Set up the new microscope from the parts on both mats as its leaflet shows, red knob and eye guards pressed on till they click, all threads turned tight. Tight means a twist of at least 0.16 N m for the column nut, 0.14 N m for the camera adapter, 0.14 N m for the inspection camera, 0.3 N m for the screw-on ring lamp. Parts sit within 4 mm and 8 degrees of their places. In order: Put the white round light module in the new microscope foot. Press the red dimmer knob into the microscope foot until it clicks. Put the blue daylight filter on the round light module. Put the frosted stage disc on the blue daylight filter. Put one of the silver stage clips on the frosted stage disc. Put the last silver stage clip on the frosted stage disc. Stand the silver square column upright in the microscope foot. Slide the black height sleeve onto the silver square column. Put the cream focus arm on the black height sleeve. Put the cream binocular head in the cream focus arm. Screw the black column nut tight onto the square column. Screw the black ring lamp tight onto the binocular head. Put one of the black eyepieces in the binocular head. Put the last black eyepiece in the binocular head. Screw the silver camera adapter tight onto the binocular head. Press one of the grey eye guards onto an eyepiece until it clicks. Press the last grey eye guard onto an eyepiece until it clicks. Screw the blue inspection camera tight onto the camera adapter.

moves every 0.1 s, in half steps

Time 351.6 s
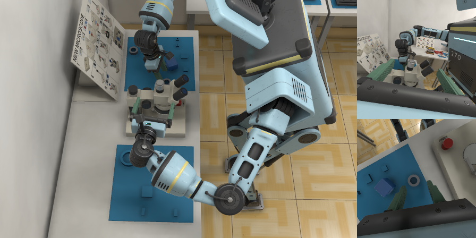C556 R484879558530595496484501401054e503799622 L481818480519508598598500481109e538827394

R503532512499470498500
R502516506500486500500
hold
R500500500500500500500
hold
hold
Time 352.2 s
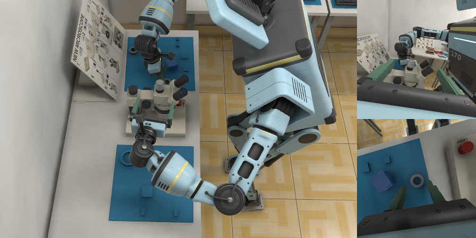C556 R484883559531595500499501400054e503801621 L481818480519508598598500481109e538827394

R503510498
R505520497
R509530499
R512536499500502500500
R512532499
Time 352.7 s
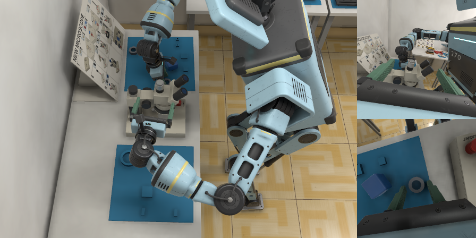C556 R487890559532595500498501400054e503805620 L481818480519508598598500481109e538827394

R506520498
R503510501
hold
hold
R500500500500500500460
R500500500500500500460
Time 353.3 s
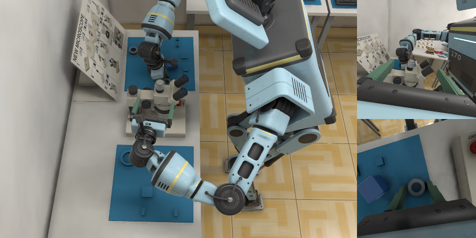C556 R487892559531595500498501400053e503807620 L481818480519508598598500481109e538827394

R500500500500500500460
R500500500500500500461
hold
hold
R499480498
R499456498
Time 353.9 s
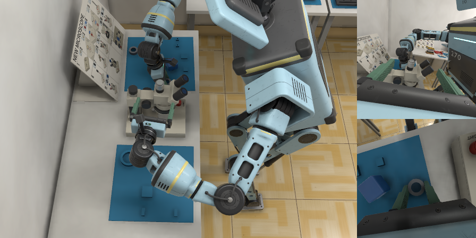C556 R487891559531595500498501400039e503806620 L481818480519508598598500481109e538827394

R501426497e498454511
R502402496501500502500e498440511
R503386491e501436509
R507378486502500503500e504436509
R510378479502500506500e503434501
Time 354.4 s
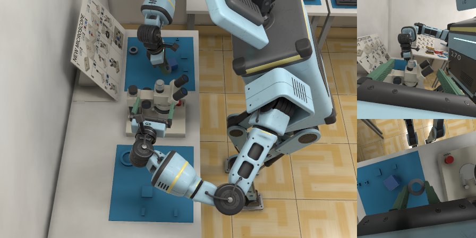C556 R488863557529596500498501400039e503790624 L481818480519508598598500481109e538827394

R514382471500500507500e504434495
R517382457501498512500e501430480
R521390449501500516500e498434472
R528400438501500519500e500432461
R533412424501500523500e499426442
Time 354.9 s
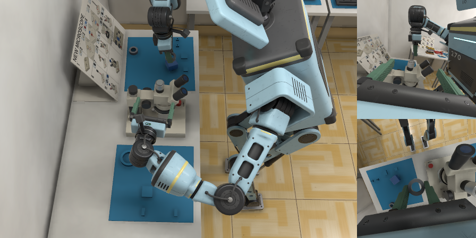C556 R493832544515599501497502400039e504771618 L481817480519508598598500481109e538826394

R539434411502500528500
R542450399501500533500
R545476392500500536500
R544496390500500536500e512448376
R538516396501500533500e520460373
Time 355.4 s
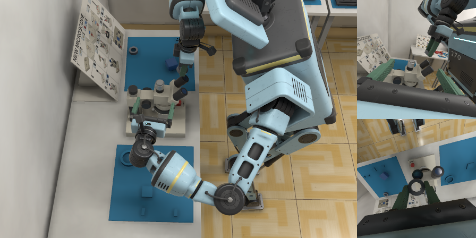C556 R504821516484599504496503400039e504754589 L481818480519508598598500481109e538827394

R531528411500500529500
R517530440499500520500
R501526470500500510500
hold
R497504499
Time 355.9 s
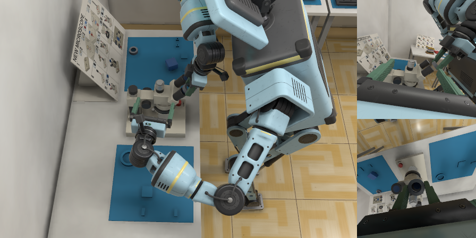C556 R507827502468595505496504400039e507752570 L481818480519508598598500481109e538827394

hold
R500500500501500502500
hold
R500500500500500500500
hold
hold
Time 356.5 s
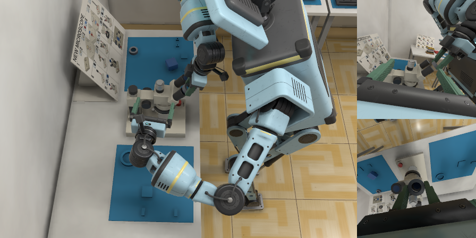C556 R507827502468595505496504400039e507752570 L481818480519508598598500481109e538827394

R496506501
R488512501498500501500
R487514502
R489514502
R491512501
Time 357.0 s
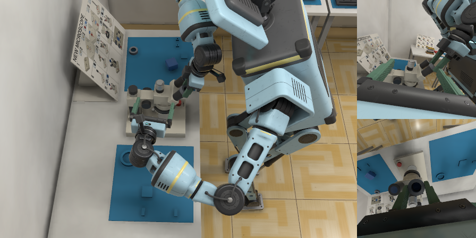C556 R505830502467594504496503400039e506754571 L481818480519508598598500481109e538827394

R493508500
R497504499
R497504499
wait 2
R496506501
R491510501
R488514501
